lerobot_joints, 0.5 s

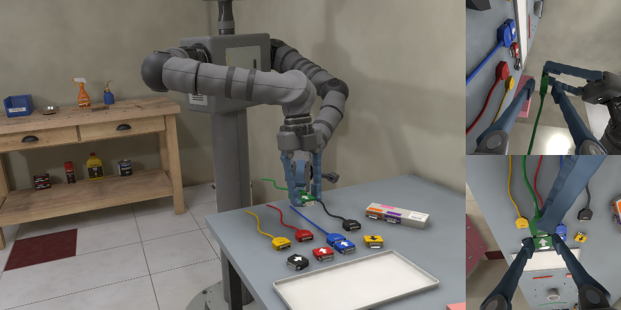R joints 93 48 -103 85 -122 89 -148, 629 -340 120, 16 -6 -99, 34 94 0, 39. L joints 71 -6 -119 69 -43 -47 65, 583 -306 109, 57 -82 0, 0 1 100, 38. Camera 1143 -1040 492, -70 65 -29, 69 72 -6
{"right_j1.pos": 92.9, "right_j2.pos": 48.4, "right_j3.pos": -102.6, "right_j4.pos": 85.2, "right_j5.pos": -121.7, "right_j6.pos": 88.6, "right_j7.pos": -147.9, "right_grip.pos": 31, "left_j1.pos": 70.8, "left_j2.pos": -5.9, "left_j3.pos": -118.5, "left_j4.pos": 69.2, "left_j5.pos": -42.9, "left_j6.pos": -47.0, "left_j7.pos": 65.0, "left_grip.pos": 31}

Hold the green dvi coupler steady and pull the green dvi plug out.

{"right_j1.pos": 92.9, "right_j2.pos": 48.4, "right_j3.pos": -102.5, "right_j4.pos": 85.2, "right_j5.pos": -121.7, "right_j6.pos": 88.6, "right_j7.pos": -148.0, "right_grip.pos": 0, "left_j1.pos": 70.3, "left_j2.pos": -7.9, "left_j3.pos": -118.2, "left_j4.pos": 66.3, "left_j5.pos": -43.0, "left_j6.pos": -45.8, "left_j7.pos": 65.0, "left_grip.pos": 0}
